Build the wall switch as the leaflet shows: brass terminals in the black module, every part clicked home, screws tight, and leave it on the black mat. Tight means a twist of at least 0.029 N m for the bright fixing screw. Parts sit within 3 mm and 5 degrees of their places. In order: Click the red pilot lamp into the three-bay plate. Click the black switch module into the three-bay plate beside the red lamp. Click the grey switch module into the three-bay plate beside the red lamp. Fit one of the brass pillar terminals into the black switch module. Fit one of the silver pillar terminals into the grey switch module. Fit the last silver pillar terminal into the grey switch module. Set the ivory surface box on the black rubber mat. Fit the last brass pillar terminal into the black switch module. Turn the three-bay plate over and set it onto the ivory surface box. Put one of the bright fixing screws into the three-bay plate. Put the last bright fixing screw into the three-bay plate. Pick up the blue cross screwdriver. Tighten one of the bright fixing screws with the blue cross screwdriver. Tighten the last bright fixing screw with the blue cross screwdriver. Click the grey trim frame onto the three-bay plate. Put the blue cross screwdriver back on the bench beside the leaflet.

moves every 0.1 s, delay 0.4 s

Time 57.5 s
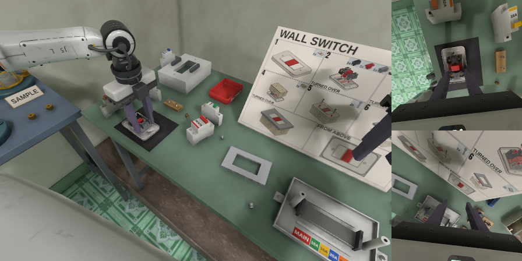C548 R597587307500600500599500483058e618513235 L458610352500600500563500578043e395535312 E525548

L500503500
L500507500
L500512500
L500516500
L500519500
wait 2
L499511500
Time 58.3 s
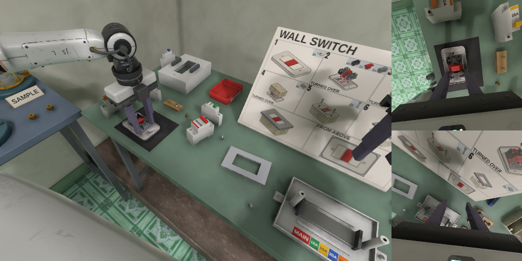C548 R597587307500600501599500483058e618513236 L458610353500600501563499578043e395535313 E525548

L499504500
L500503500
hold
hold
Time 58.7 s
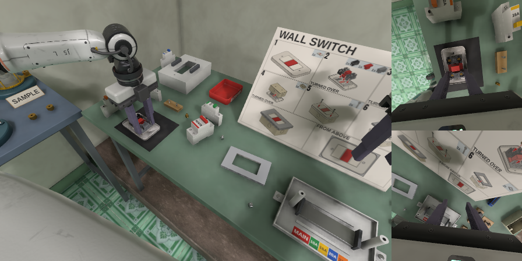C548 R597587307500600501599500483058e618514236 L458610353500600501562500578043e395536313 E525548

hold
L500502500
L500501500499500500515
hold
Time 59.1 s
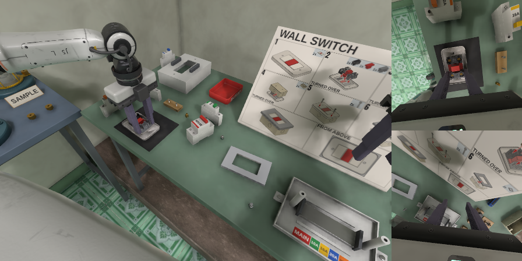C548 R597587307500600500599500483058e618513235 L458610352500600501562500578043e395535312 E525548

hold
hold
hold
hold
hold
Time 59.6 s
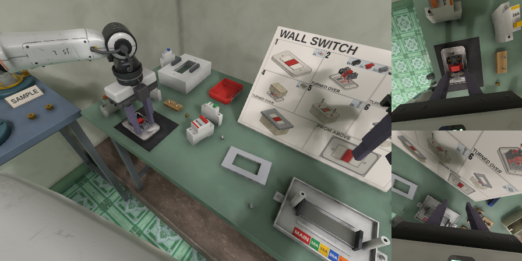C548 R597587307500600500599500483058e618513235 L458610352499600500562500578054e395535312 E525548

hold
L500485500
L500468501500500500469
L504455502e502486501
L510452506e511482507
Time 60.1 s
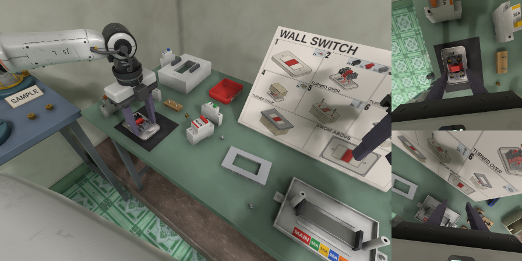C548 R597587307500600500599500483058e618513235 L458610352500600500562501578058e395535312 E525548

L526467516
L543486527
L552497532
L551503531
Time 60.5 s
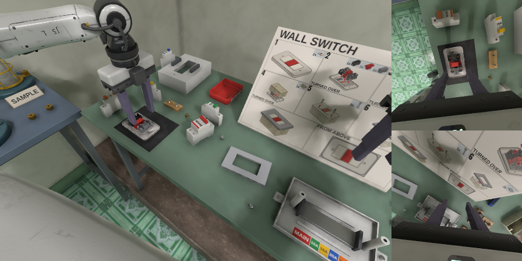C548 R597587307500600500599500483058e618513235 L462591355500600500562500578054e397530314 E525548

L543516526
L533529521
L518535512
L506532504
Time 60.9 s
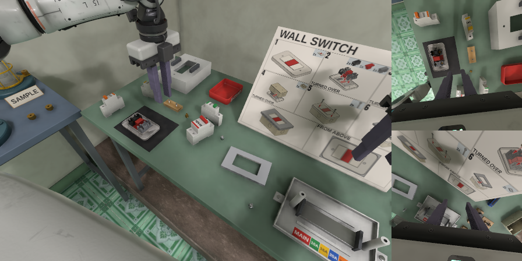C548 R597587307500600500599500483058e618513235 L483590367499600499562501578027e419527325 E525548

L500519501
L499507501501500499500
hold
hold
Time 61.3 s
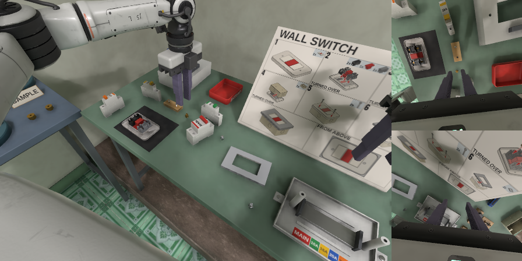C548 R597587307500600500599500483058e618513235 L490603371499600499562501578027e429533328 E525548

hold
hold
hold
L504511495500511500500
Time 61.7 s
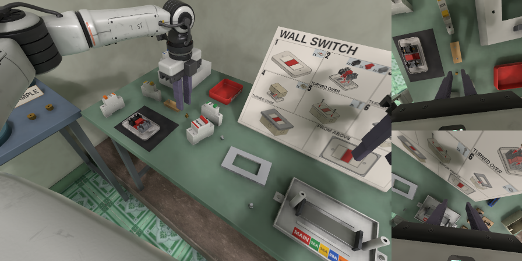C548 R597587307500600500599500483058e618513235 L489604371500600500562500578027e428534328 E525548

L507521492500520500500
L506524493500516500500
L503520497500508500473e501505500
L501512499500503500500
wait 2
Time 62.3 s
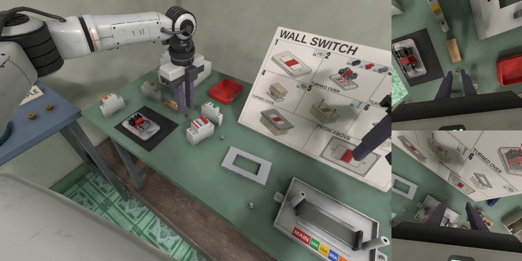C548 R597587307500600500599500483058e618513235 L492611369500600500577500564027e429537328 E525548

hold
hold
hold
hold
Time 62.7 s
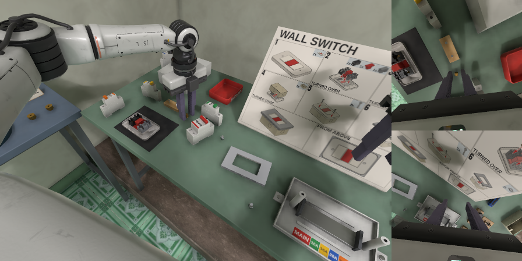C548 R597587307500600500599500483058e618513235 L492614369500600500578500562017e430537328 E525548

L500486500
L500471500
L499458499500498500500
L496452498500496500500
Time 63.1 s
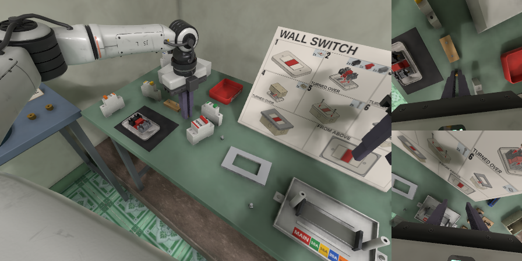C548 R597587307500600500599500483058e618513235 L492613369500600500578500562008e430537328 E525548

L481458495500495500500
L464470491500494500500
L451485487499494500500
L446495485499495501500
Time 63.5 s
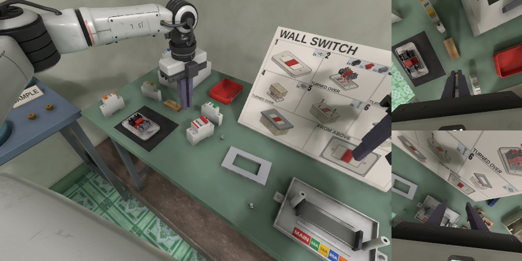C548 R597587307500600500599500483058e618513235 L490595368500600501576499565008e428530327 E525548

L444500485499495501500
L445502485499495500500
L450508486499495500500
L458515488500495501500
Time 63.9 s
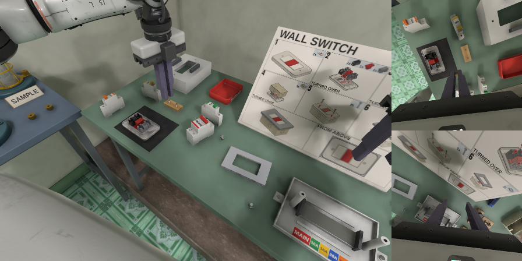C548 R597587307500600500599500483058e618513235 L472589363500600501571499571008e410528321 E525548

L474522493500496501500
L489525498499497500500
L497516500
L500506500
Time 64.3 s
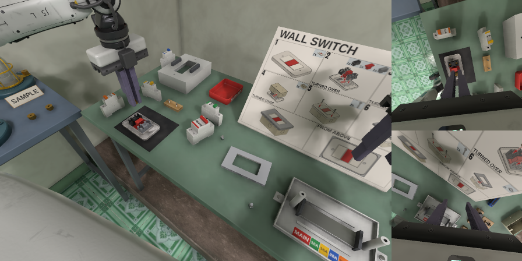C548 R597587307500600500599500483058e618513235 L450592357500600501565499576008e392532309 E525548

Le501495500
L500500500
hold
hold
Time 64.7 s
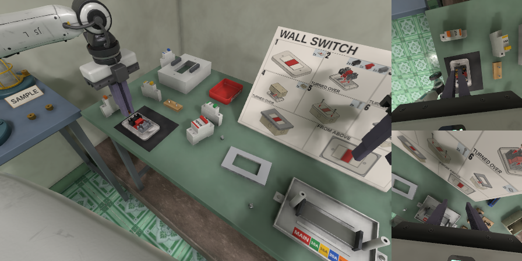C548 R597587307500600500599500483058e618513235 L447599357500600500563500578008e390534308 E525548

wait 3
L501507500500499500500
L501514499500498500500
L501514499
L500511500
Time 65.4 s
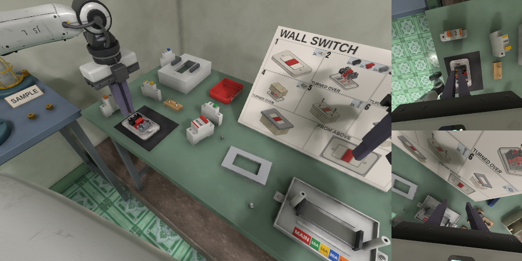C548 R597587307500600500599500483058e618513235 L447599357500600500563500578008e390532308 E525548

L500509500
L500508500
hold
hold
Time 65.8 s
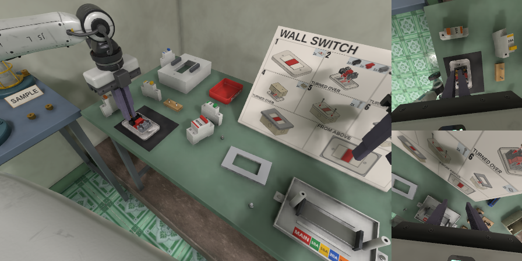C548 R597587307500600500599500483058e618513235 L447604356500600500562500579008e390533308 E525548

L500501500500499500510
hold
hold
hold
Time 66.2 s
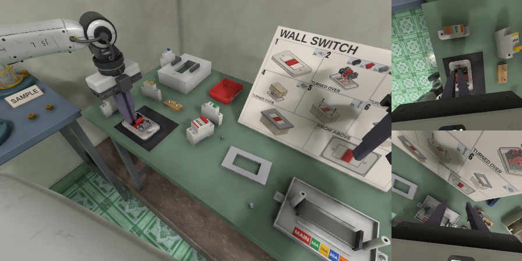C548 R597587307500600500599500483058e618513235 L447606356500600500561500579008e390534308 E525548

hold
hold
hold
L501501501
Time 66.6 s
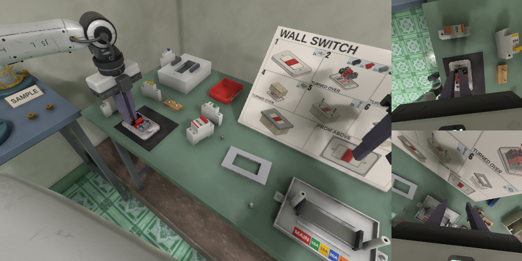C548 R597587307500600500599500483058e618513235 L447606356500600500561500579018e390534308 E525548

hold
hold
hold
L500495501
L500490501500501500482
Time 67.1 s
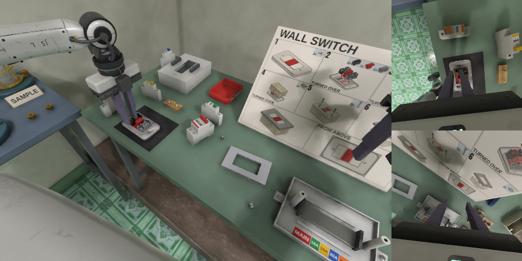C548 R597587307500600500599500483058e618513235 L447606356500600500561500579018e390534308 E525548

L500492500
L500497500
hold
hold
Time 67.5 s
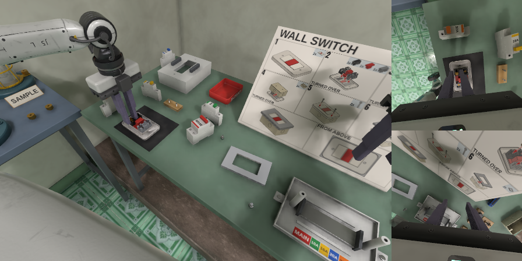C548 R597587307500600500599500483058e618513235 L447605357500600500561500579018e390533308 E525548

hold
hold
L500504500
L500508500
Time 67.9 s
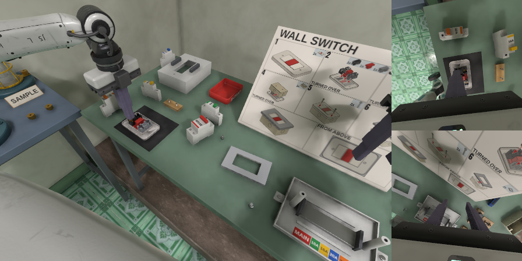C548 R597587307500600500599500483058e618513235 L447603357500600500561500579000e390533308 E525548

L500511500
L500513500
L499517499
L499519499
L499520500
L499518500
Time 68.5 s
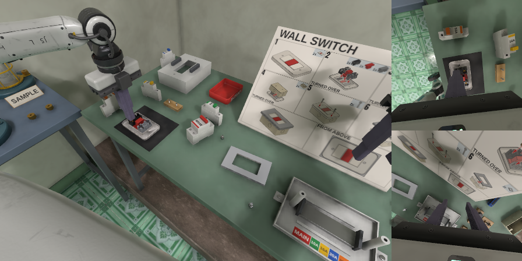C548 R597587307500600501599500483058e618513235 L447605357500600501561499579000e390534309 E525548

L499513500
L499507500
L499505500
hold
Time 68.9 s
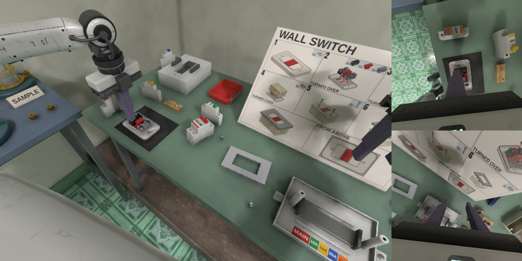C548 R597587307500600501599500483058e618513236 L447605358500600501561499579000e390534309 E525548

hold
hold
L500491500
L501476500500499500527
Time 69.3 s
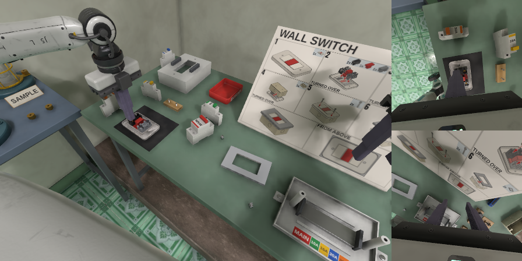C548 R597587307500600500599500483058e618513235 L447604357500600500562500579000e390534308 E525548

L507462499
L516459496
L534473494
L550491493e531489523
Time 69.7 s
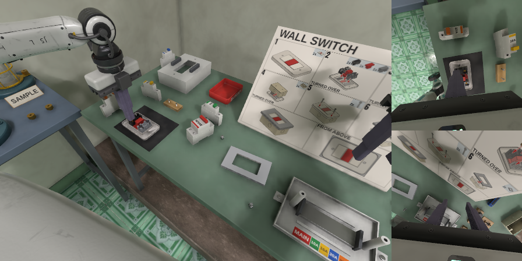C548 R597587307500600500599500483058e618513235 L447602357500600500561500579000e390533308 E525548

L558500491
L558501491
L558501490
L558500490
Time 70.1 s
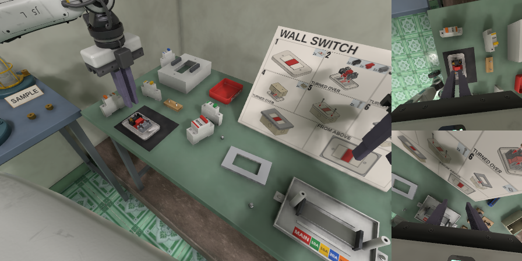C548 R597586307500600500599500483058e618513235 L458588355500600500561500579027e398528314 E525548

L558500490
L558501491e548493512
L557501491
L555504492
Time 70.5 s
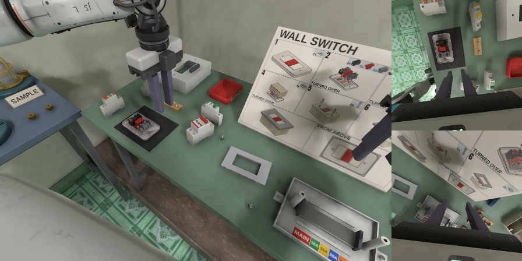C548 R597587307500600500599500483058e618513235 L484589351500600500561500579027e417527324 E525548

L546517493
L533529495
L517533497
L505529499
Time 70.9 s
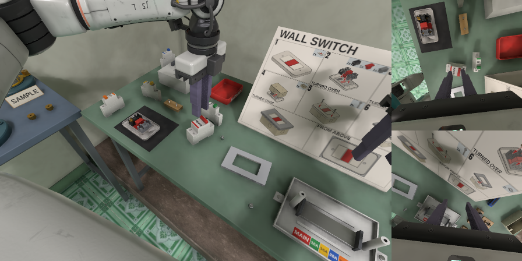C548 R597587307500600500599500483058e618513235 L509589347499600500561500579027e439525328 E525548

L500517500
L499506501
hold
hold
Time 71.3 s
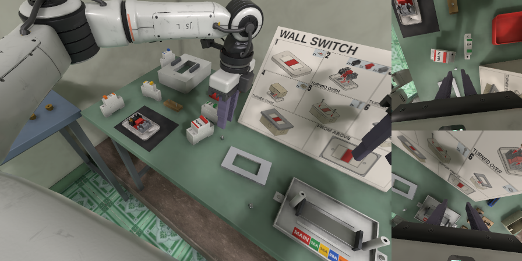C548 R597587307500600500599500483058e618513235 L521602345500600500561500579027e448531329 E525548

hold
hold
hold
L500502499500487500495
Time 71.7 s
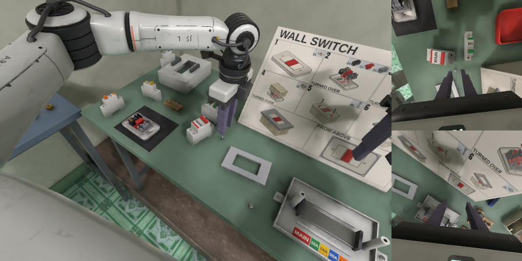C548 R597587307500600500599500483058e618513235 L521604345500600500561500579027e448532329 E525548

L500505499500473500500
L500507498500467501500
L500507498500467500500
L500506499500467500500
L499506499500467500500
L499507498500467500500
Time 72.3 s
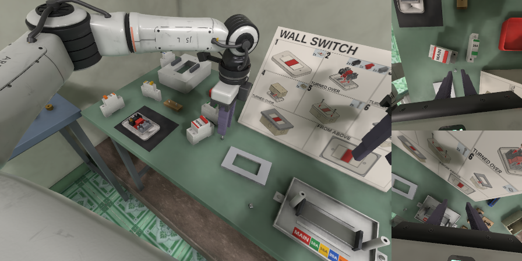C548 R597587307500600500599500483058e618513235 L521605344500600500532500595022e448532329 E525548

L499509498500468500500
L500512499500476500500e501503500
L500515500500486500478e501504500
L500510500500494500500e501503500
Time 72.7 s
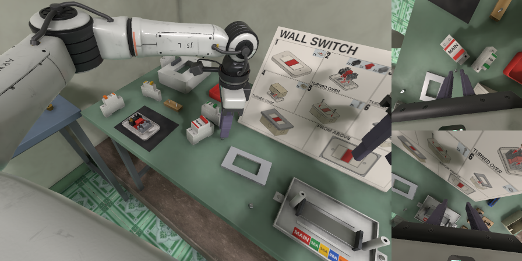C548 R597587307500600500599500483058e618513235 L521608344500600500483500598022e448533329 E525548

L500504500500498500500
hold
hold
hold
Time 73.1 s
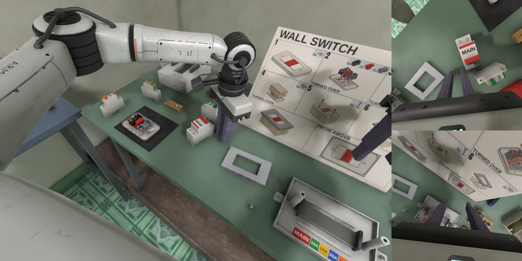C548 R597587307500600500599500483058e618513235 L521614343499600500459500591022e448535329 E525548

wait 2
L500485500
L500470500500501500500
L499457500500508500500
L496451500500517500500
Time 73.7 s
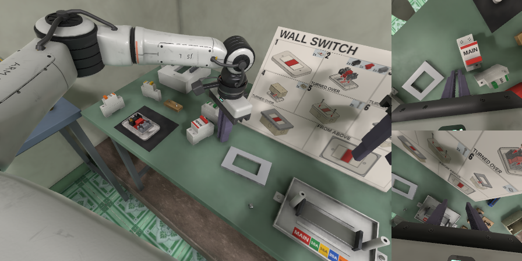C548 R597587307500600500599500483058e618513235 L521614344500600500458500591008e448535329 E525548

L479458504500522500500
L460471508500524500500
L448486510499524500500
L444496511499522501500
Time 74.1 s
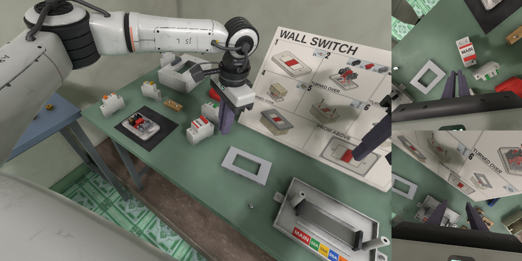C548 R597587307500600500599500483058e618513235 L520599344500600501466499594008e446527328 E525548

L442500511500521501500
L442500511500521501500e452502486
L442500511500521501500e455502483
L443501511499521501500e460504482
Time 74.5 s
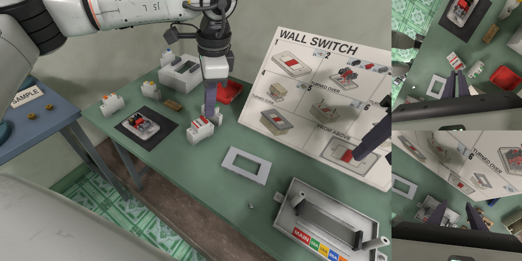C548 R597587307500600500599500483058e618513235 L500588348500600500505500600008e427526327 E525548

L448508510499521501500
L456514508500521501500
L472522505501518501500
L488525502500514500500
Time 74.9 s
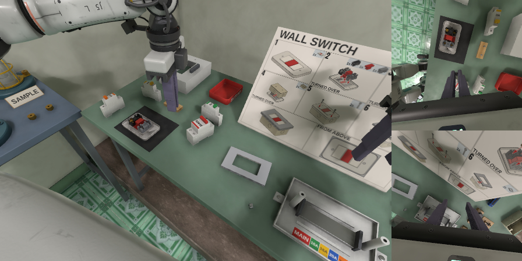C548 R597587307500600500599500483058e618513235 L477588352500600501533499595008e407527319 E525548

L497517501
L500506501500502500500
hold
hold
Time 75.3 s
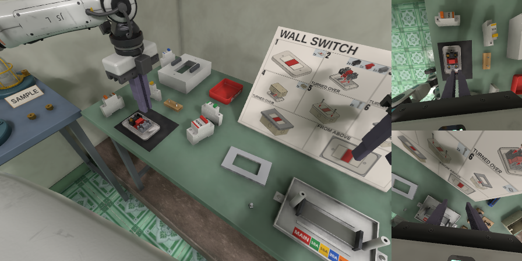C548 R597587307500600500599500483058e618513235 L461596355500600500558500581008e398532314 E525548

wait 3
L500507500
L500514500
L500514500
L500511500
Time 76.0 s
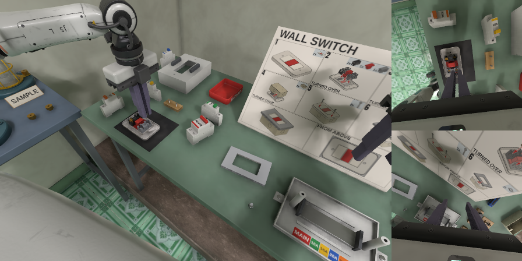C548 R597587307500600500599500483058e618513235 L461599355500600500561500579008e398532314 E525548

L500509499
L500507500
L500504500
hold
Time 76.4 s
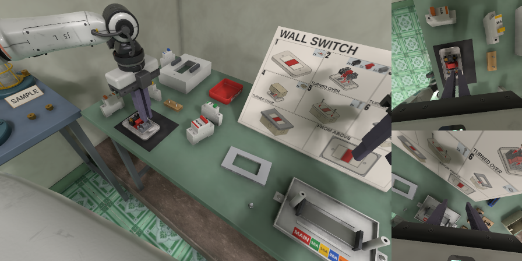C548 R597587307500600500599500483058e618513235 L461603355500600500561500579008e398534314 E525548

hold
hold
L500500500500500500510
hold
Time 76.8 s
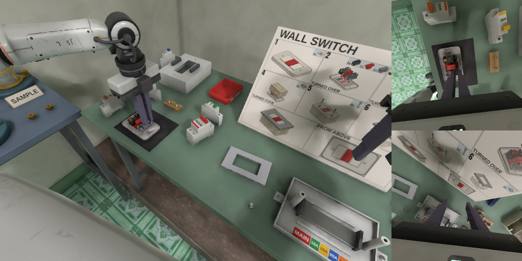C548 R597587307500600500599500483058e618513235 L461606355500600500561500579008e398534314 E525548

hold
hold
hold
hold
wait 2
